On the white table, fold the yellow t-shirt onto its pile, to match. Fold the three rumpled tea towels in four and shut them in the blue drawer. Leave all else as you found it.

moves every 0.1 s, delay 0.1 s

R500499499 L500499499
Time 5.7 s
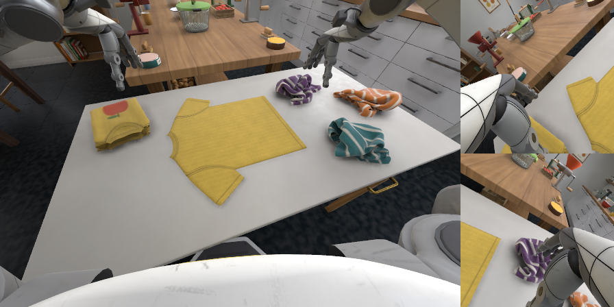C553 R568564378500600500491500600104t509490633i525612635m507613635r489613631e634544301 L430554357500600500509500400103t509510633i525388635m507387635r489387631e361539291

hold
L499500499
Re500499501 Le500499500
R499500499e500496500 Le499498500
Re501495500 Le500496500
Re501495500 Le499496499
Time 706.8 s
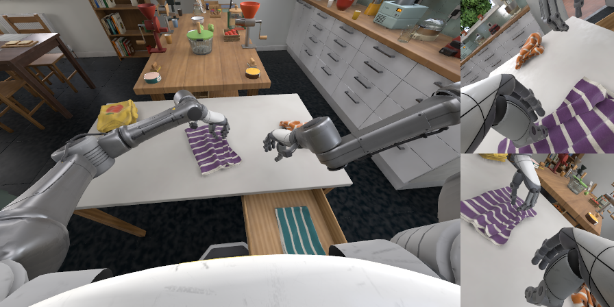C553 R541628344499600499457500590039t514523634i525578635m506579635r489579631e625528308 L485639379503600501404503471015t516465635i524433635m507433635r488433632e397591312

L503500483500499500500
L504500479
L505501479
L504502480
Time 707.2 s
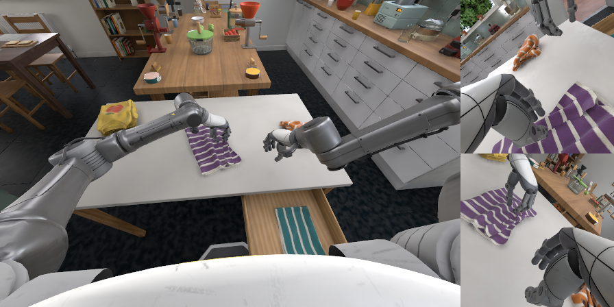C553 R541628344499600499457500590039t514523634i525578635m506579635r489579631e625528308 L487639371503600501405503470015t516465635i524433635m507433635r488433632e394594309

L503503483
L503503484500499500500
L503504486
L502504488
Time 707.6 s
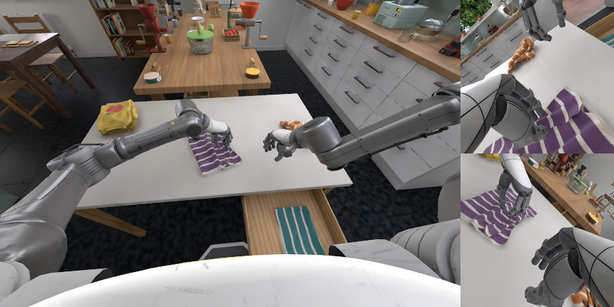C553 R541628344499600499457500590039t514523634i525578635m506579635r489579631e625528308 L489641364503600501405503469015t516465635i524433635m507433635r488433632e392597306

L501504490
L501505492499499500500
L500508493
L500510495500500500500
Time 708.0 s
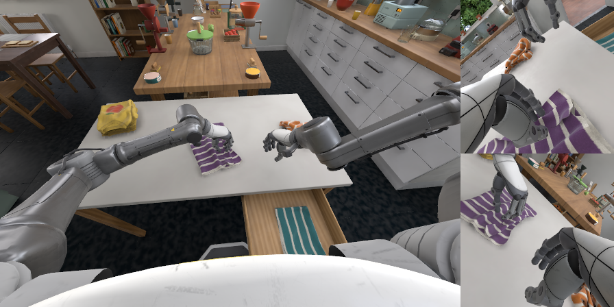C553 R541628344499600499457500590039t514523634i525578635m506579635r489579631e625528308 L490643361503600501405503468015t516465635i524433635m507433635r488433632e392599305

L500512496
L500513497
L499511498
L499508499
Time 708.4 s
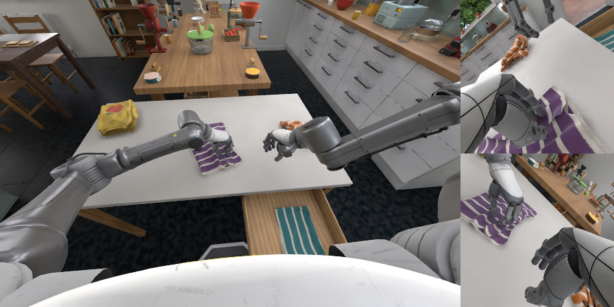C553 R541628344499600499457500590039t514523634i525578635m506579635r489579631e625528308 L490649360503600500405503468015t516465635i524433635m507433635r488433632e393602303

hold
hold
hold
L500500499
L500501499
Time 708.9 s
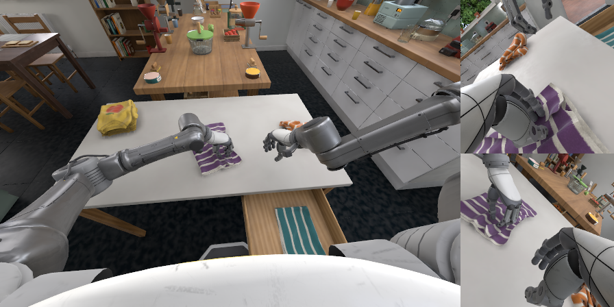C553 R541628344499600499457500590039t514523634i525578635m506579635r489579631e625528308 L490651360503600501405503468015t516465635i524433635m507433635r488433632e393603302

hold
L499500499
L499500499
L499501499
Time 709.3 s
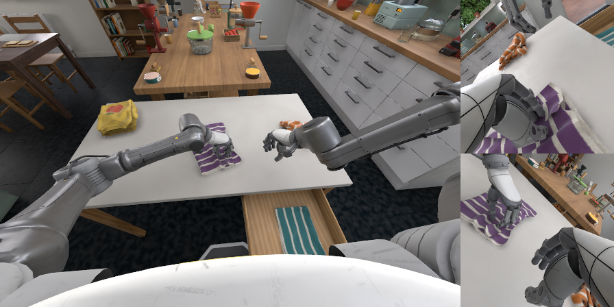C553 R541628344499600499457500590039t514523634i525578635m506579635r489579631e625528308 L490651360503600501405503468015t516465635i524433635m507433635r488433632e393603302

hold
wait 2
L500500499t500502500i500498500m500498500r500498500
L501501499
L502501499t500502500i500498500m500498500r500497500
